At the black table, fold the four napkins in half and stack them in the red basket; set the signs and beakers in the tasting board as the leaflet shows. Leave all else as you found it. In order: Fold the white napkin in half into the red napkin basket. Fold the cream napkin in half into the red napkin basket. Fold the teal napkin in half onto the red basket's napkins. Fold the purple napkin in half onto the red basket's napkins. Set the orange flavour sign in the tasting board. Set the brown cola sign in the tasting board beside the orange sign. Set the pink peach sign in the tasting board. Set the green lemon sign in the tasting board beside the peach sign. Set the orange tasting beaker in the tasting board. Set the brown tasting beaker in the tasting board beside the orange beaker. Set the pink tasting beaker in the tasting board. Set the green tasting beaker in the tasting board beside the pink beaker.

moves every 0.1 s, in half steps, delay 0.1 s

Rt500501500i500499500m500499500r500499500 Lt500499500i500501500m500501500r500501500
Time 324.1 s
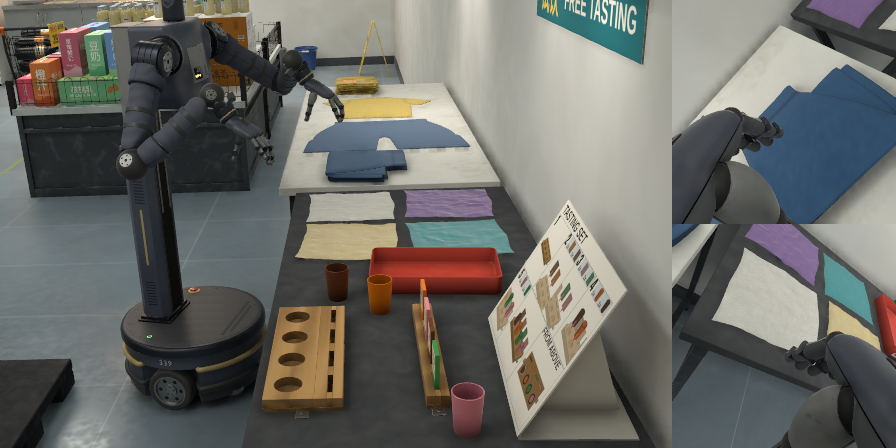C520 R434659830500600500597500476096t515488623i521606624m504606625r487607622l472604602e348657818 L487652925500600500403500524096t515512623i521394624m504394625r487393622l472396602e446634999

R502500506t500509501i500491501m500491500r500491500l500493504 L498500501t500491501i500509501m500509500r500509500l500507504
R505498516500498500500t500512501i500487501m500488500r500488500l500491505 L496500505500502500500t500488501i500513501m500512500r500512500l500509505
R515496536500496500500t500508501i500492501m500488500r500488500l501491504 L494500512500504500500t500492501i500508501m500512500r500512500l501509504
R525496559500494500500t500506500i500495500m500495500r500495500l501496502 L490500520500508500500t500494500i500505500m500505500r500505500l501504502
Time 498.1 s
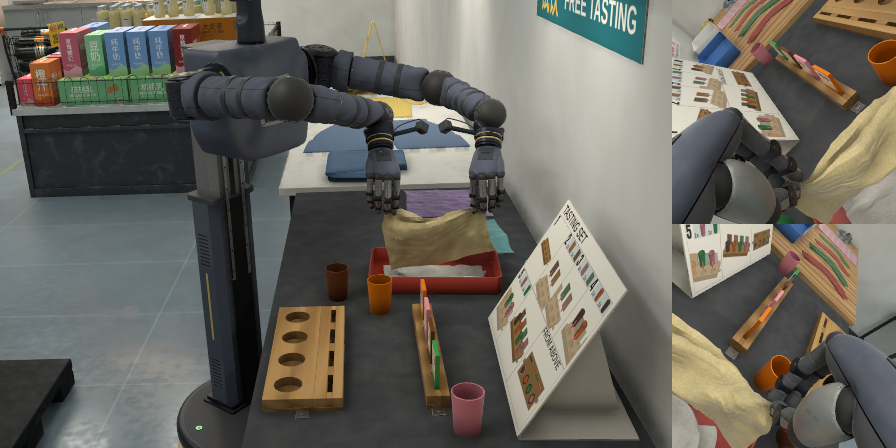C520 R529649678499600490507490401000t515543622i521554626m504556623r487551622l472552610e478579650 L578649674499600491525509597000t515463623i523451625m504451624r488453622l472451609e568601777

R498498517 L498500514500502500500
R497498522503498500500e509494511 L497500520500504500500
R498500527e511490514 L497500525500504500500
R498500530e513488517 L498498527500504500500
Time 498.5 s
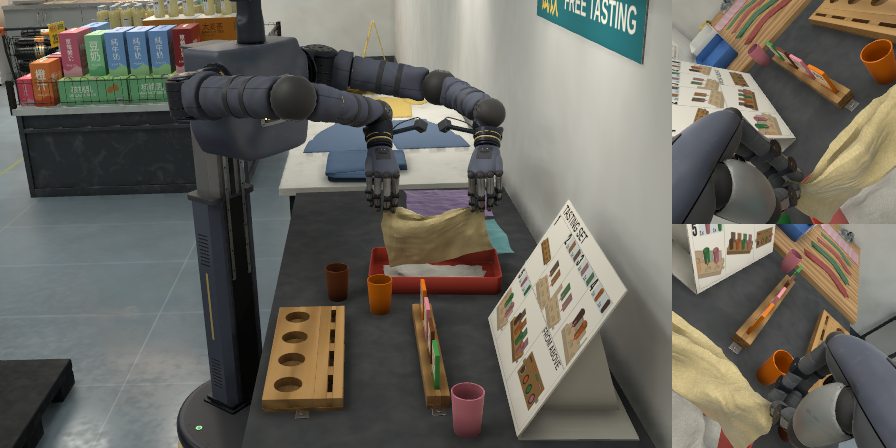C520 R529649682499600492507492401000t515543622i521554626m504556623r487551622l472552610e479579652 L577649677499600491526508596000t515463623i523451625m504451624r488453622l472451609e568601780

R498500530e516484523 L498498527503504500500
R499500528503500500500 L497500525503504500500
R498500527 L498500524503504500500
R498498527503500500500 L500498523503504500500
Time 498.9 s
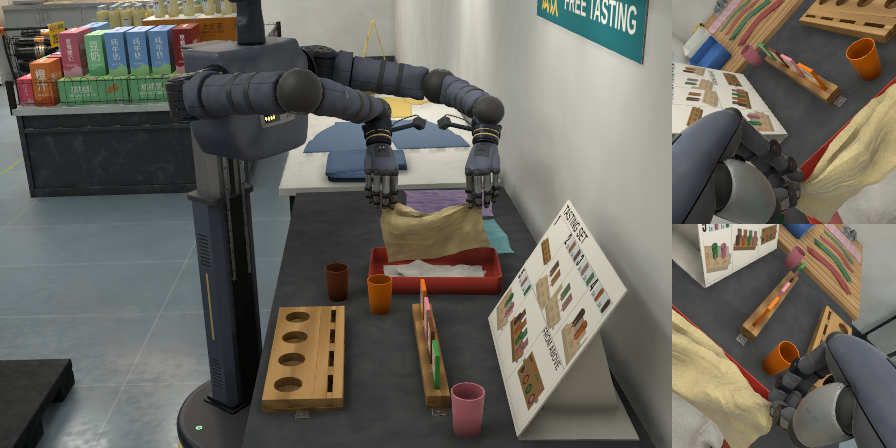C520 R529649688499600493507493401000t515543622i521554626m504556623r487551622l472552610e482577656 L577649683499600493529507595000t515463623i523451625m504451624r488453622l472451609e569601785

R499500528503500500500 L498500524504504499500
R499502528504502499500 L500502526504504499500
R501504527504502499500e508524507 L501504524504502499500
R502508526507502499500e508534507 L502508522506502501500
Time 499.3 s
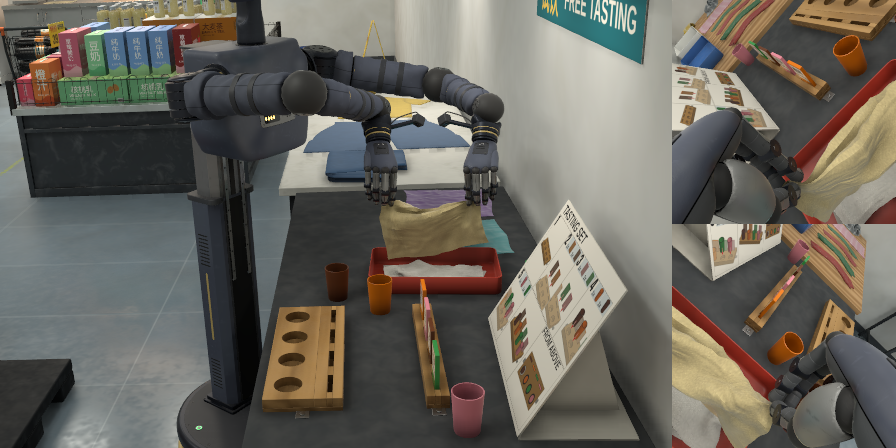C520 R528649694499600495507495400000t515543622i521554626m504556623r487551622l472552610e484578659 L577649688499600495532505595000t515462623i523451625m504451624r488453622l472451609e570601789

R503514523507504499500e505534504 L499512518507502499500
R500520520e506534505 L499518516506502498500
R501522517503500498500e505534506 L501522514504502499500e501504504
R500524513e500542503 L501528512e499512506
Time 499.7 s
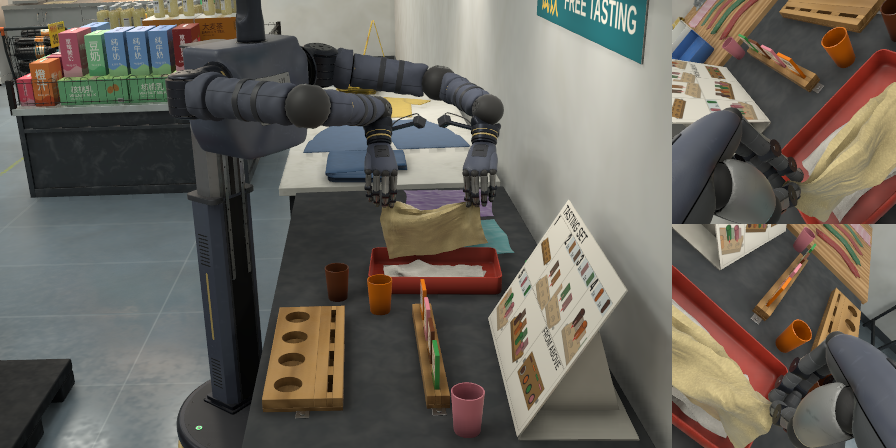C520 R529653699500600499505499400000t515543622i521554626m504556623r487551622l472552610e486585660 L577653692500600500533500594000t515462623i523451625m504451624r488453622l472451609e569600791

R501524504e498542501 L502524506
R499524496500498500500e495522494 L500524503500496500500
R497520487500494500500e495502494 L498520501500492500500
R497516482500488500500e491486485 L498516501500488500500
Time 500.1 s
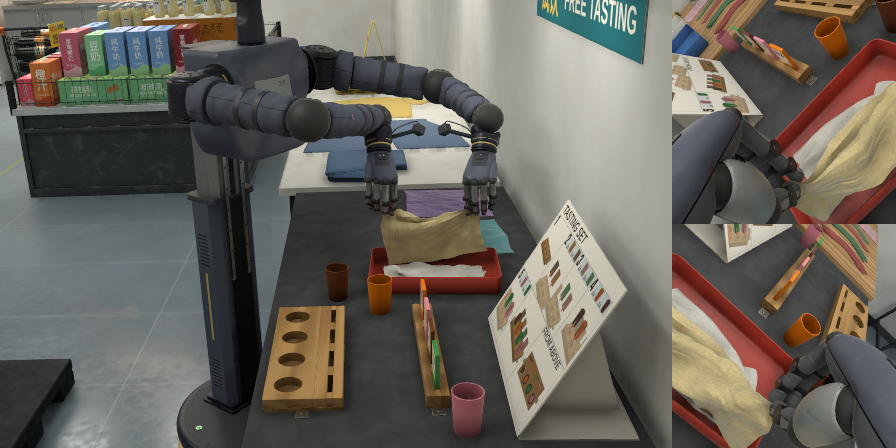C520 R529658700500600500506500400000t515543622i521554626m504556623r487551622l472552610e486593660 L578658694500600500531500595000t515462623i523451625m504451624r488453622l472451609e569603792

R497516480500486500500e491482485 L500512500499488498500
R497516480500488500500e489488483 L498518501500490500500
R499516483500490500500 L500516500500490500500
R499520486500492500500 L500520500500492500500
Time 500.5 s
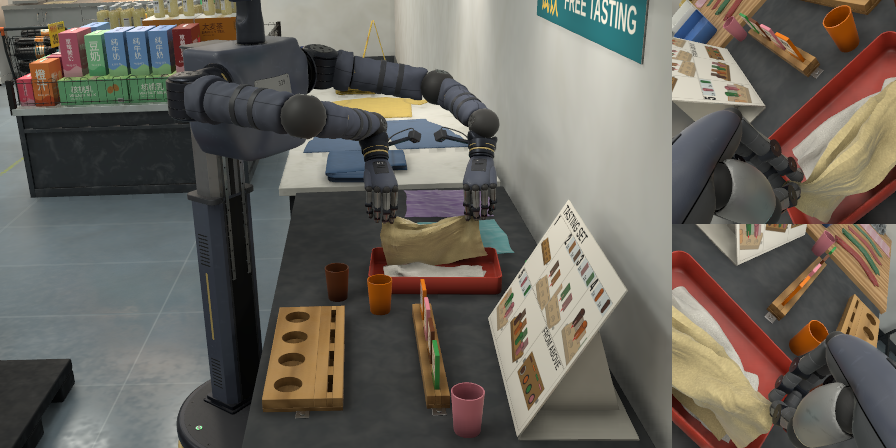C520 R528661696500600500515500401000t515543622i521554626m504556623r487551622l472552610e484590657 L578661694500600500524500597000t515462623i523451625m504451624r488453622l472451609e569603793

R499522488500494500500 L499522498500494500500
R499524493 L499526498500496500500
R501526494 L499526496
R499526493 L499526493
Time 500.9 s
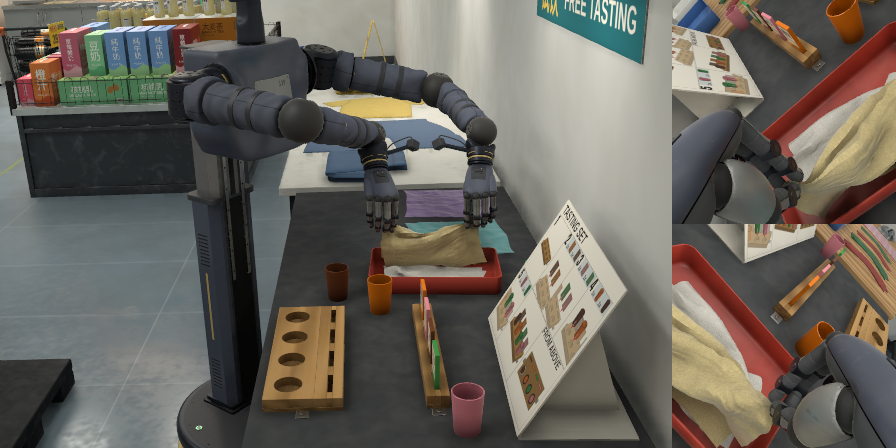C520 R528666694500600500519500402000t515543622i521554626m504556623r487551622l472552610e482592656 L577666694500600500520500598000t515462623i523451625m504451624r488453622l472451609e569605793

R499522493500502500500 L499524488500502500500
R498518491500506500500 L499518483500504500500
R498516491500508500500 L497514477500508500500
R499514488500508500500 L497514477499508498500
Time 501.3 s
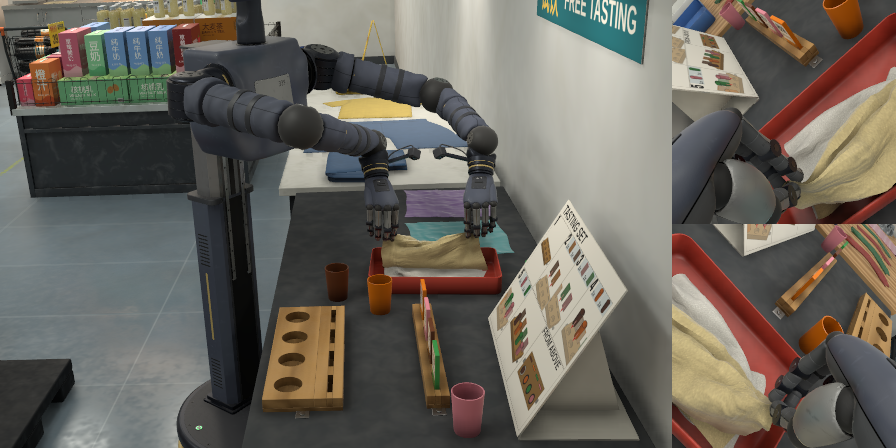C520 R528671692500600500517500401000t515543622i521554626m504556623r487551622l472552610e482595655 L577671691500600500521500598000t515462623i523451625m504451624r488453622l472451609e568608790

R499512488500508500500 L496512475499508498500
R499512488500508503500 L499510476500508497500
R497512487500508503500 L498510474500508497500
R499512486500508503500 L498512474499506498500
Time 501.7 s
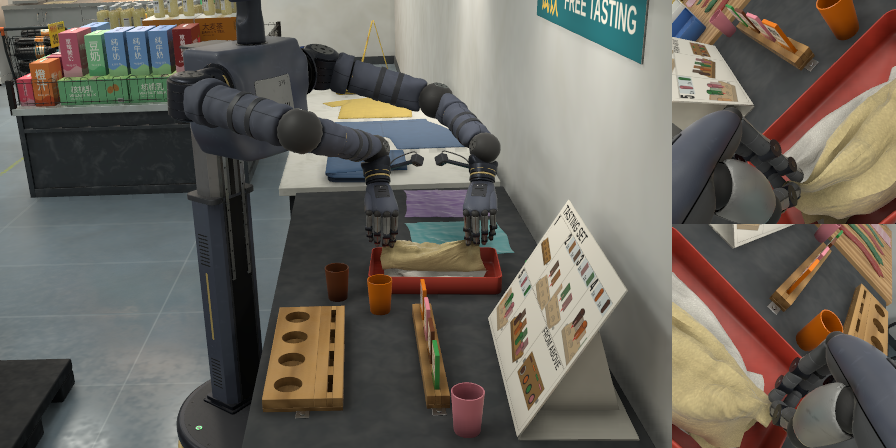C520 R528674690499600500511500401000t515543622i521554626m504556623r487551622l472552610e481597655 L577674685501600500528500596000t515462623i523451625m504451624r488453622l472451609e567611784

R499510486500506503500 L498512474498506497500
R500512487500506503500 L496512475499506496500
R499514486500506503500 L496512475500506497500
R499514486500506503500 L497514477499506498500
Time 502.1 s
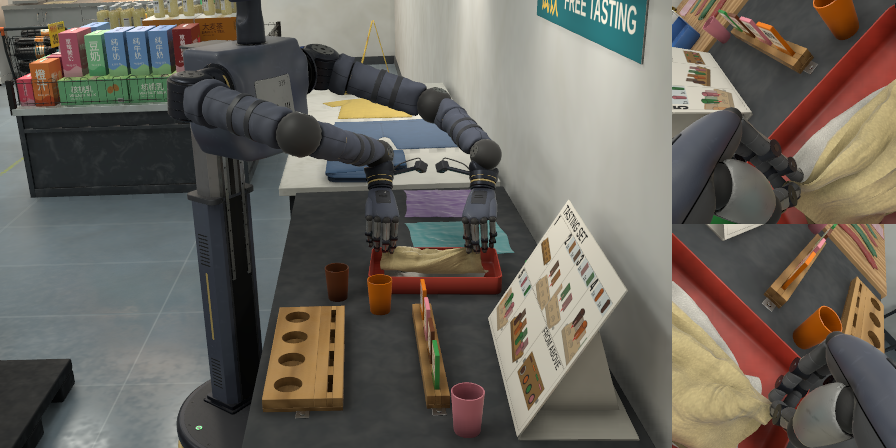C520 R528677686497600500505500400000t515543622i521554626m504556623r487551622l472552610e481599655 L576676680503600499532500595000t515462623i523451625m504451624r488453622l472451609e565612778

R501514484 L497514477498506497500
R501514484498504501500 L497516480499506496500
R499516486500504503500 L497516480
R499516486 L497516480499504498500e491502472
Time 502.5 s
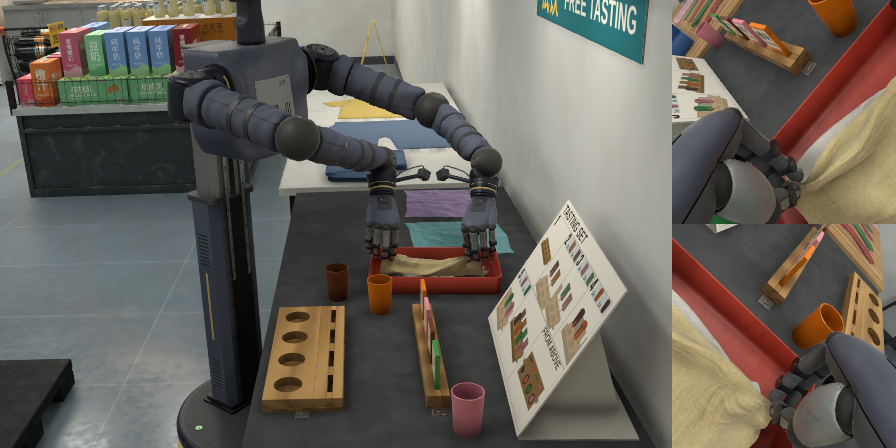C520 R528680683495600499502499400000t515543622i521554626m504556623r487551622l472552610e480601654 L576680675505600498536500593000t515462623i523451625m504451624r488453622l472451609e563615772

R501516484 L497516480499506498500
R501514489501500502500 L497514482498504497500
R501512492 L496512488
R501508494498500501500 L499506493499502498500
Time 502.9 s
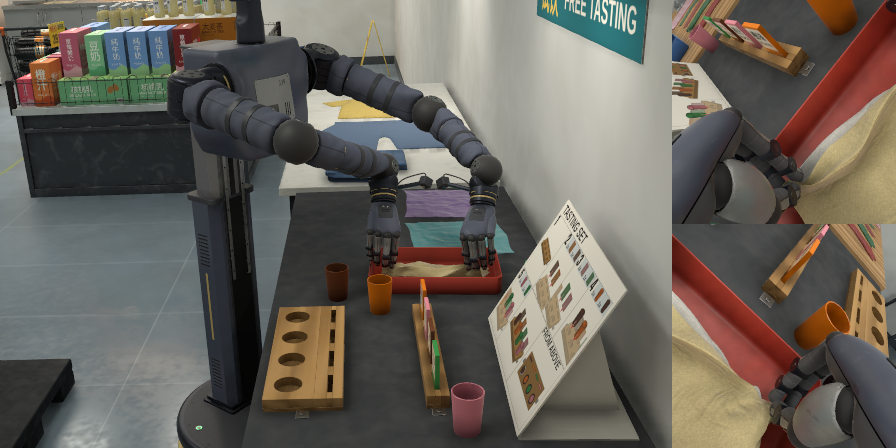C520 R528683680494600500501500400000t515543622i521554626m504556623r487551622l472552610e479602654 L575683671506600497539500592000t515462623i523451625m504451624r488453622l472451609e561616766

R499504496 L500504497
hold
hold
R500500500
hold
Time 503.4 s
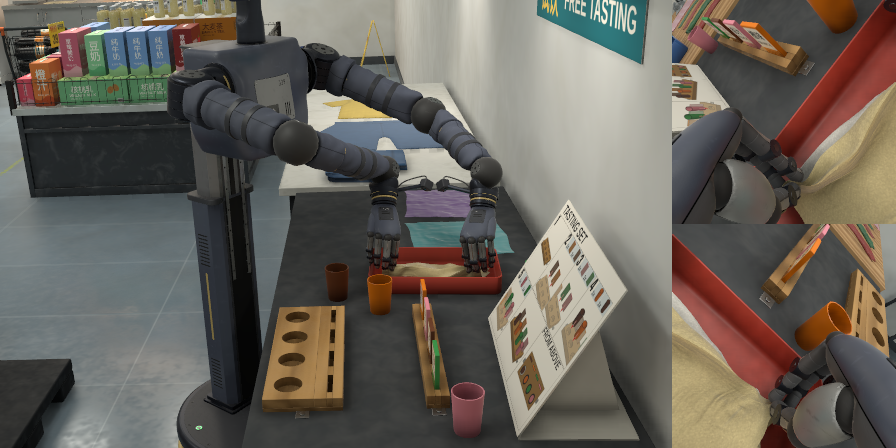C520 R528684679493600499502500400000t515543622i521554626m504556623r487551622l472552610e479603654 L575684670506600497540500592000t515462623i523451625m504451624r488453622l472451609e560616765

hold
Rt501504499i500494498m500502501r500503500l500504500 Lt502493497i497505497m500497500r499495500l499496500
Rt500493501i500504499m500506501r500507500l499510500 Lt501502500i499494500m500489501r500491500l499490501
Rt500486502i500511500m500509502r500511500l500513500 Lt501509501i499490499m500489500r499480502l500485500
Rt500485502i500512500m500508501r501508499l500508500 Lt501511502i499486501m500488501r500485501l500488500
Rt500491502r500508500l501507500 Li499487500m500492501r500491499l501494499
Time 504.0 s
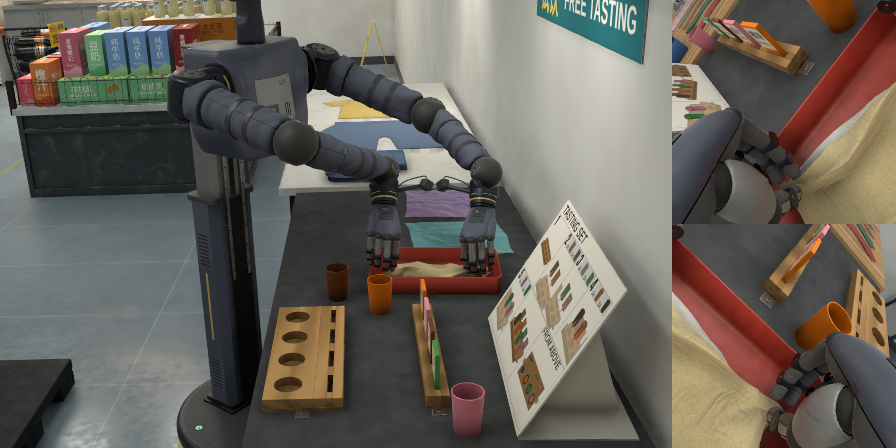C520 R528684679493600499502500400014t515534623i521561625m504563625r487560622l472563610e479603654 L575684670506600497540500592010t515467623i522444625m504441624r487438623l472439610e560616765

Ri500502500 Lt500503501i499493501l501495500
Rr500504500 Li500498500
hold
R500498497 L499498498501500502500
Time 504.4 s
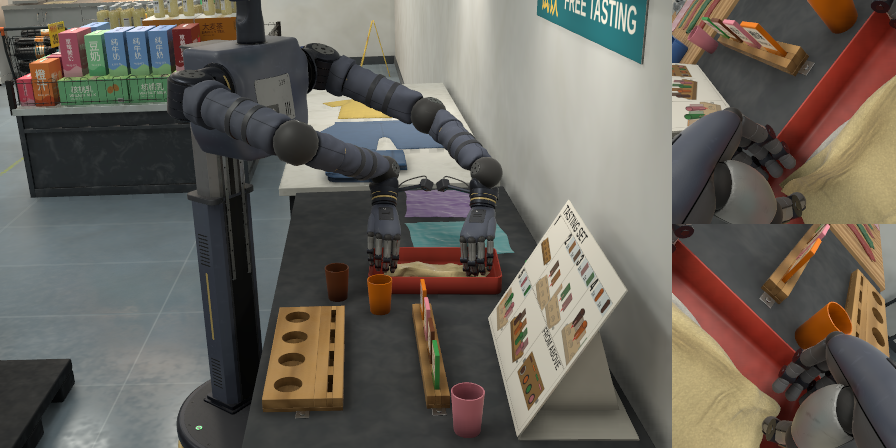C520 R528684679493600499502500400023t515528625i521566625m504566625r488566622l473568610e479603654 L575684670506600497540500592023t515472625i521434626m504434625r487434621l473432610e560616765

R501494494 L501496494501498502500
R499488488502500499500 L501488489501498502500
R498482484 L500482487501498502500
R497472482500498497500 L499472486501498502500
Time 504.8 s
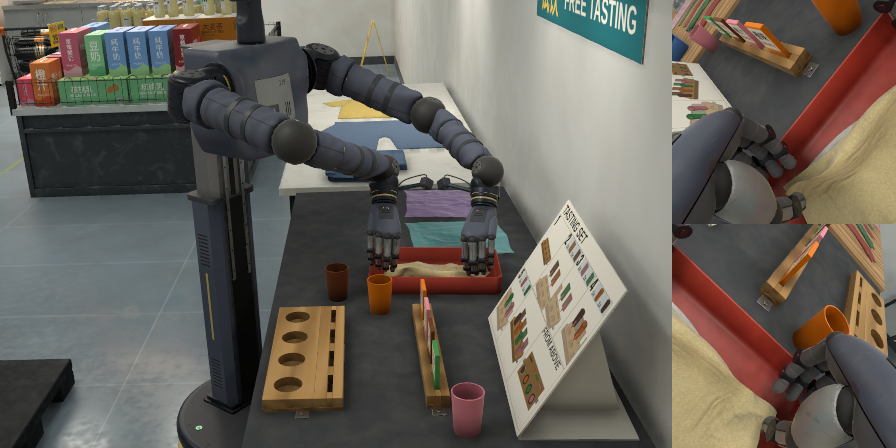C520 R528682678494600500502500400023t515528625i521565625m504566625r488567621l473568610e478602653 L575682669505600498539500592023t515472625i521434625m504434625r487434621l473432610e559616764

R498464484500496497500 L500464487500496500500
R497460487500496500500 L501458492500496500500
R499460493500496500500 L500458500500496500500
R500462503500496500500 L500460510500496500500
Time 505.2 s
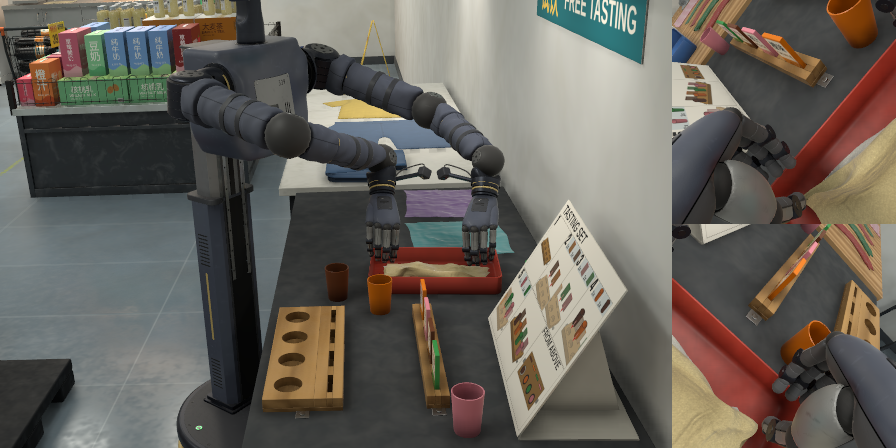C520 R527675675495600500504500400023t515528625i521565625m504566625r488567621l473568610e475597649 L575675666505600498537500593023t515472625i521434625m504434625r487434621l473432610e560612762

R501462512500496500500 L502464519500496500500
R502464519501496502500 L502466526500496500500
R501468524500496500500 L502468532500496500500e519476538
R501472527500496500500 L501472534500496500500
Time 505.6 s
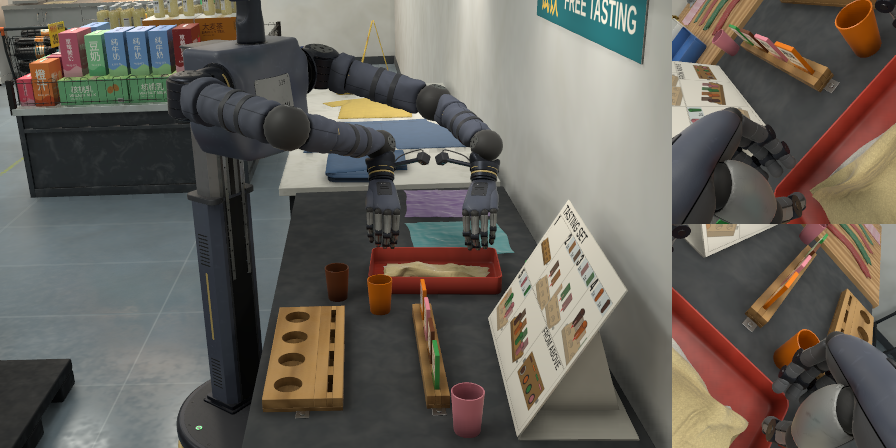C520 R528667677495600500507501400023t515528625i521565625m504566625r488567621l473568610e475593648 L575667671505600498533500594023t515472625i521434625m504434625r487434621l473432610e564609768

R500476530500496500500 L503474536500496500500
R503478533498496501500 L502478539
R504480535e521488524 L502478539498498501500
R504482538496498501500 L503482540497498502500
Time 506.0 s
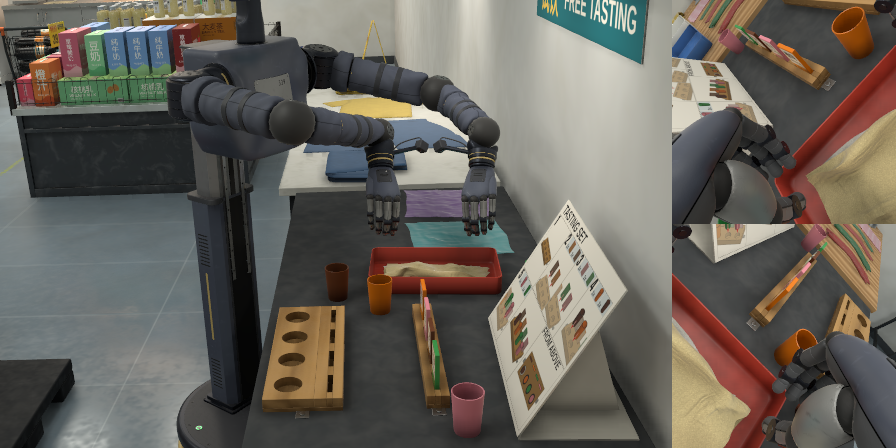C520 R528662684494600499510500401023t515528625i521565625m504566625r488567621l473568610e478591650 L576662679505600498531500595023t515472625i521434625m504434625r487434621l473432610e567605777

R503484540494498499500 L503486543494498502500
R502488542493498501500e529490538 L503490546493498501500
R503490540493498501500e527498538 L503490543493498501500
R503492536493498501500e519510528 L502492539496498501500
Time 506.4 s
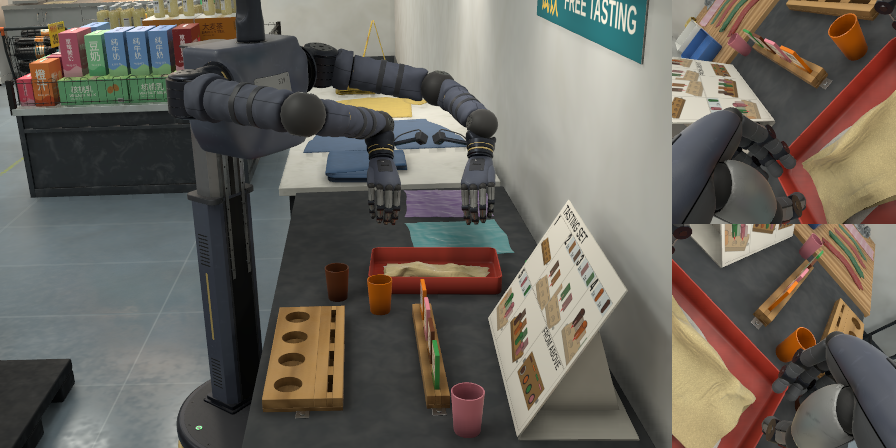C520 R529659692494600495511495401023t515528625i521565625m504566625r488567621l473568610e483589657 L577659688505600494530505595023t515472625i521434625m504434625r487434621l473432610e569603789

R502496529496500501500e513518520 L502494529496500501500
R499498518e508520514 L499500518496500501500
R500498510497500500500e502516506 L502496509
Re501512504 L499500506
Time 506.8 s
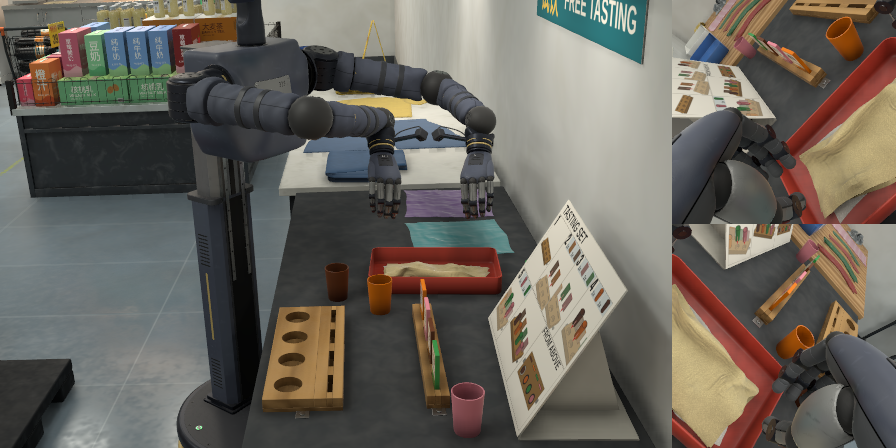C520 R529658698494599492512492401023t515528625i521565625m504566625r488567621l473568610e487592662 L577658693504599490529508595023t515472625i521434625m504434625r487434621l473432610e569605797

hold
hold
hold
R502500503500496500500t500496499i500504500m500503500r500503500l500504500 L502500506500496500500t500503500i500497500m500496500r500497500l500496500
R504498505502492499500t500488499i500512500m500512500r500511500l500511500e495512494 L505500516500492500500t500512500i500488500m500488500r500489500l500488500
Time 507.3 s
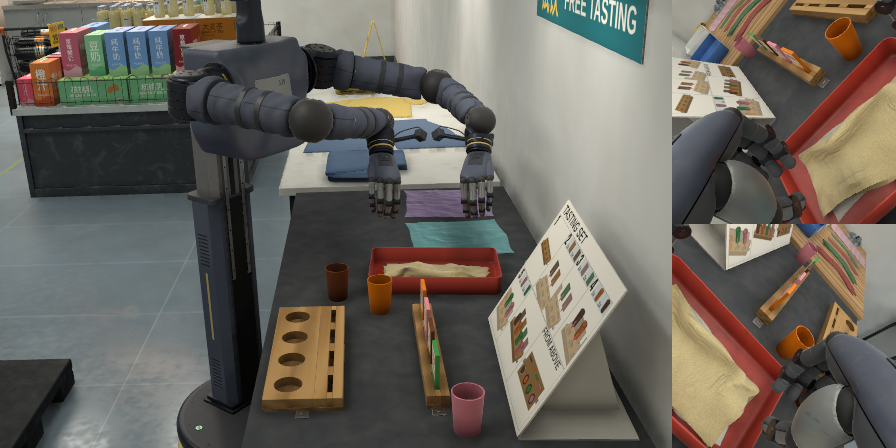C520 R529658698494599491512492401023t515528625i521565625m504566625r488567621l473568610e487593663 L577658694504599490529508595023t515472625i521434625m504434625r487434621l473432610e569604798

R505498509502484499500t500480500i500520500m500518500r500514501l500519500e493520491 L506500534501486502500t500520500i500480500m500483500r501486501l500481500
R506500511502478499500t500482500i500517500m500517500r500517500l500517499e492526493 L510500548501478502500t500518500i500482500m500485500r500482500l500483499
R510502513502474499500t500489500r500512500e491522492 L512500559501472502500m500489500
R513502513503470498500 L513502566501470502500
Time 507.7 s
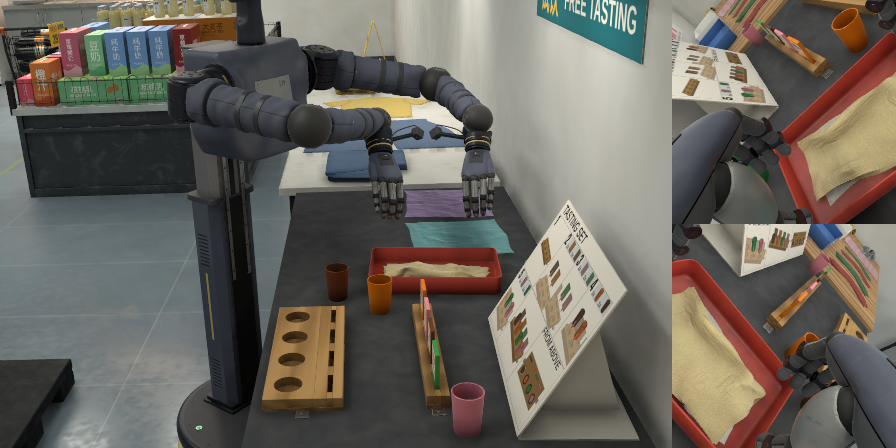C520 R531658700495600491523493403059t515510625i521584625m504583625r488581622l472588610e486597662 L579658700505600491519508598058t515490625i521416626m504418625r488419622l472413610e568603805

R515502513503468498500 L510504568502468503500
R518502514502468499500e499474493 L509502567502468503500
R520504513502470499500e501472494 L507502565502468503500
R521504511503470498500 L506504564502468503500
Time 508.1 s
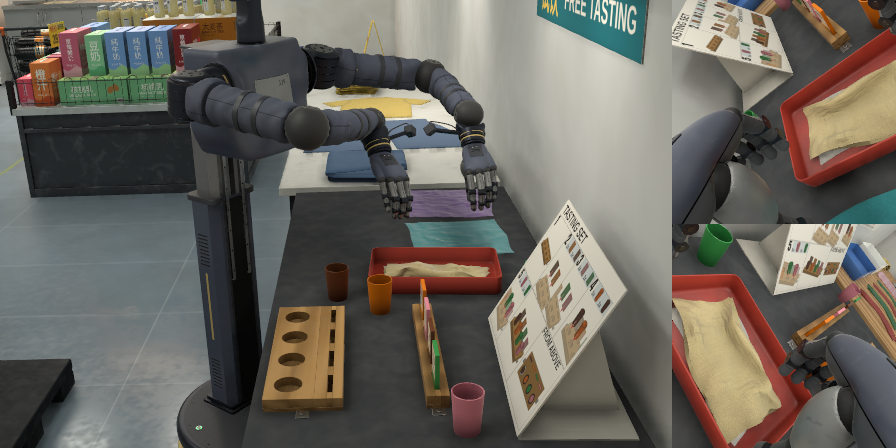C520 R534658702498600492544494410067t515506624i521587625m504587625r488588622l473588610e485596660 L582658714505600493495507600067t515494625i521412626m504412625r487412622l472410609e566600819

R523504513504470499500 L503506563502466503500
R524504512504470499500 L504504560501466502500
R526504510502470499500e494504492 L502506559501468502500
R526506510502470499500 L500506558502468503500
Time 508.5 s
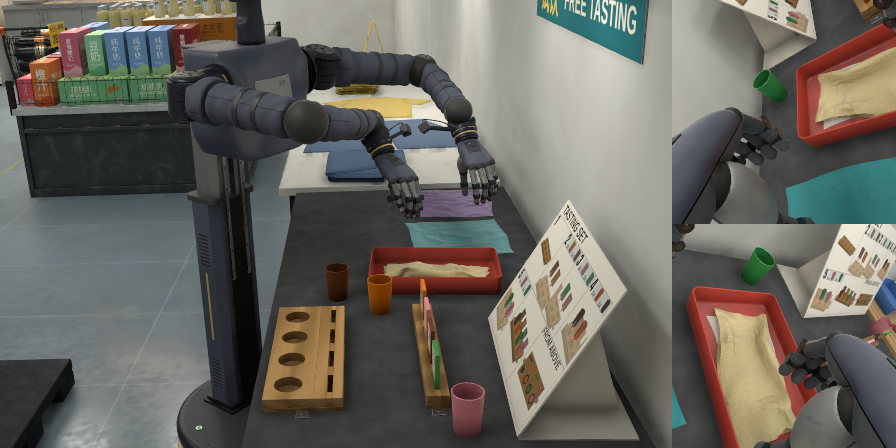C520 R539659705501600495563496422067t515506624i521587625m504587625r488588622l473588610e484593659 L583659728504600496471506595067t515494625i521412626m504412625r487412622l472410609e561598831

R530506512504470499500 L498506557502468503500
R531506511504470499500 L496506554500468503500
R531506511502470499500 L496506551500466503500
R531508511502472499500 L495508549500466503500
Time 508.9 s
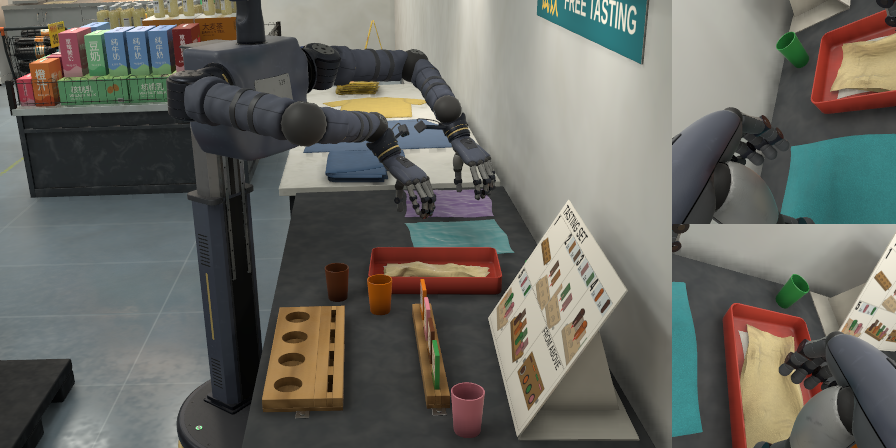C520 R546661708502600497579497439067t515506624i521587625m504587625r488588622l473588610e483594657 L583661741503600497449504586067t515494625i521412626m504412625r487412622l472410609e556595840

R535508513504472499500 L494508548501468502500
R535508513504470499500 L493508546501468502500
R537508512502472499500 L493510543500468503500
R537510512502472499500e506498508 L492510539500468503500
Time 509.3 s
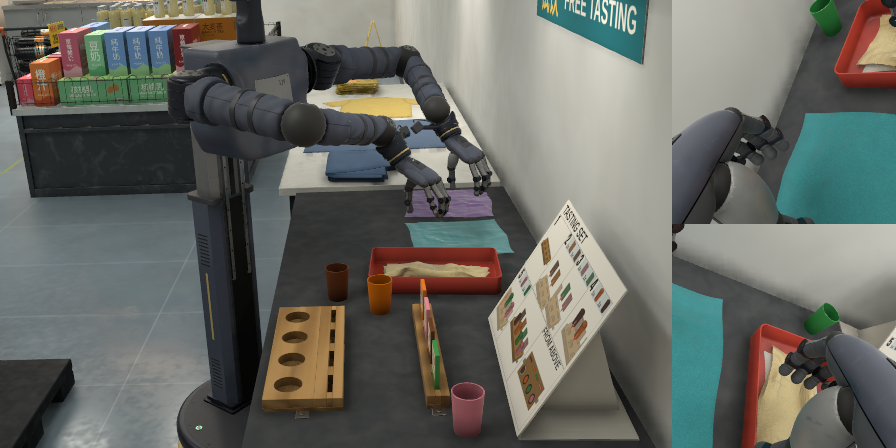C520 R553662710502600499590498457067t515506624i521587625m504587625r488588622l473588610e483594657 L582662751503600498429503570067t515494625i521412626m504412625r487412622l472410609e551593847

R538512516503472500500 L489512539500468503500
R538510516503472500500 L491512537500466503500
R538512516503472500500e503524510 L490514536500466503500
R541516517502472499500e503536513 L489516531500468503500
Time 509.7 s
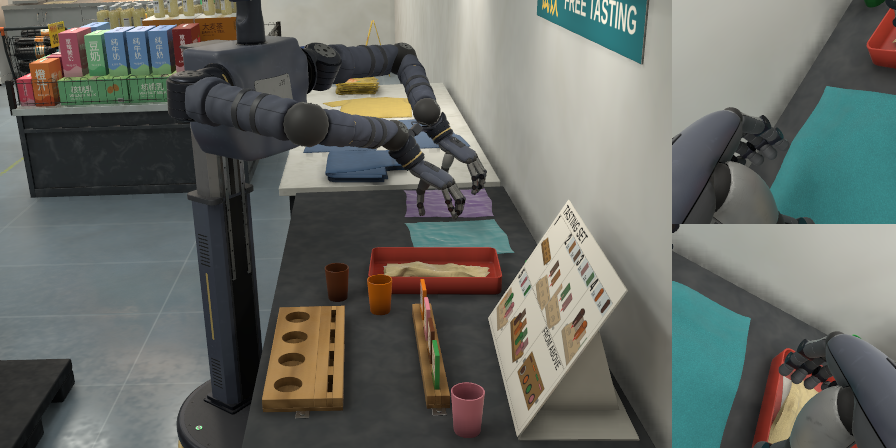C520 R561665714502600501597498477067t515506624i521587625m504587625r488588622l473588610e485595659 L580665760501600497414502551067t515494625i521412626m504412625r487412622l472410609e548592850

R539520518503474500500e505542519 L489520531500468500500
R539522521503474500500e507544525 L489522529500468500500
R539526521502476499500e505546529 L490526526500468503500
R536532520502478499500e507548535 L490534523500468503500
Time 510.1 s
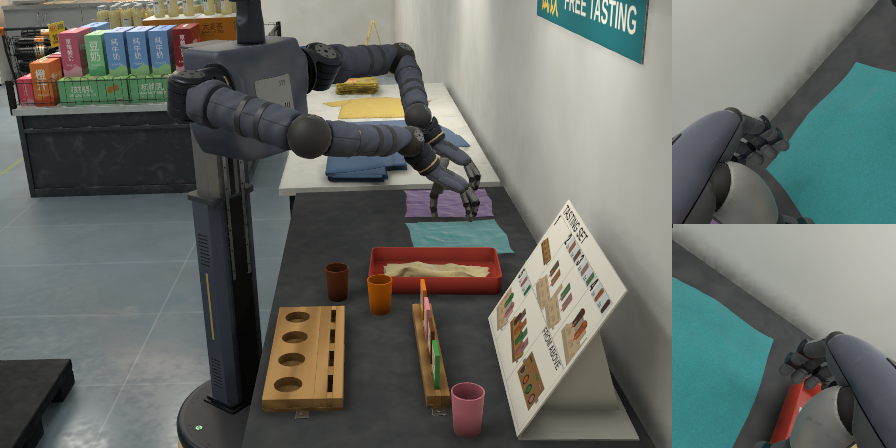C520 R570669717501600503600499497067t515506624i521587625m504587625r488588622l473588610e486603664 L578669766501600497404502529067t515494625i521412626m504412625r487412622l472410609e547592851

R528550516501484502500e499560538 L491550517498472501500
R520564513e495570542 L493564511500478500500
R509568508500500500500e489566539 L498566504501486502500
R501562504500504500500 L499562498501492502500
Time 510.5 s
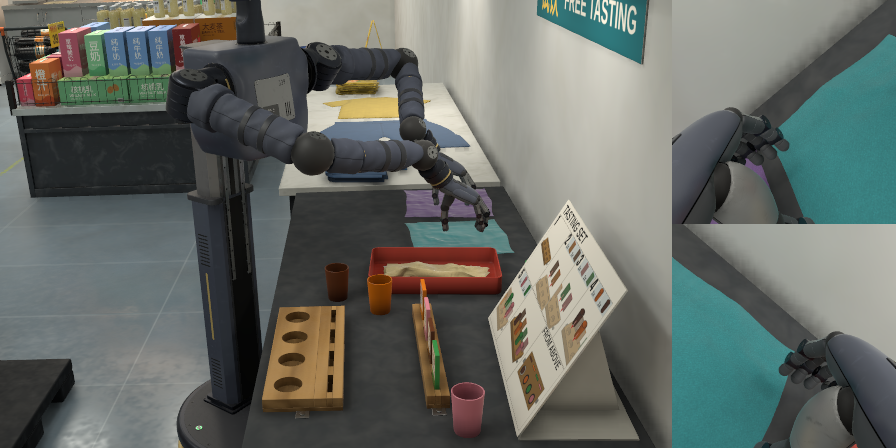C520 R576679721500600504600500509067t515506624i521587625m504587625r488588622l473588610e487615672 L576679770501600496400501508067t515494625i521412626m504412625r487412622l472410609e549597848

R498546501 L498544497500496500500
R498528501499502498500 L499528498
R500510500 L500512500
hold
